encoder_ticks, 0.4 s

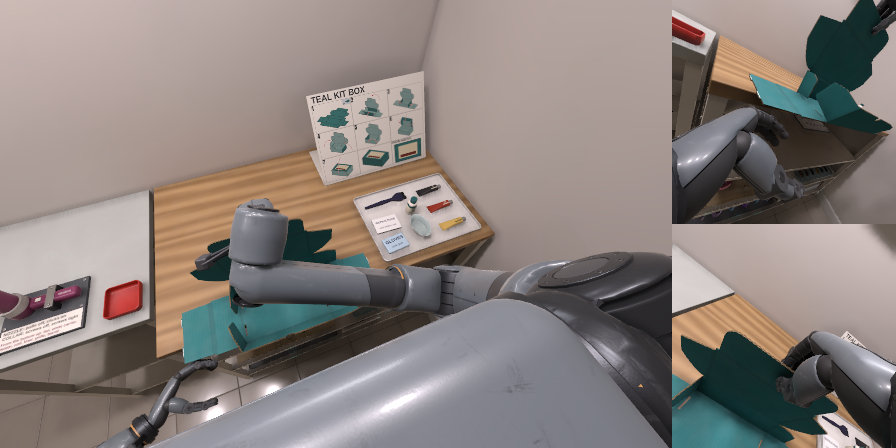R joints 19 18 -58 120 -12 -96 64, 452 18 1105, 7 1 -100, 100 -1 7, 0, tips 18 45 120, 25 59 124, 6 60 123, -14 60 122. L joints 7 50 -92 57 35 63 76, 270 255 805, -11 -91 -41, -99 12 0, 67, tips 17 -5 124, 27 -88 125, 6 -88 125, -16 -88 121. Torso joints 870. Base. Camera 114 -26 1612, 51 -20 -84, -36 -93 0
2267,2248,1387,3416,1916,953,2779,0,18,45,120,25,59,124,6,60,123,-14,60,122,2130,2621,1006,2693,2450,2761,2915,67,17,-5,124,27,-88,125,6,-88,125,-16,-88,121,870,0,0,2048

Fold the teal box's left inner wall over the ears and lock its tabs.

2265,2247,1384,3408,1918,956,2781,0,22,63,112,24,43,117,6,55,121,-14,57,121,2152,2702,1022,2822,2463,2675,2880,67,17,-5,124,27,-89,125,6,-88,125,-16,-88,121,871,0,0,2048
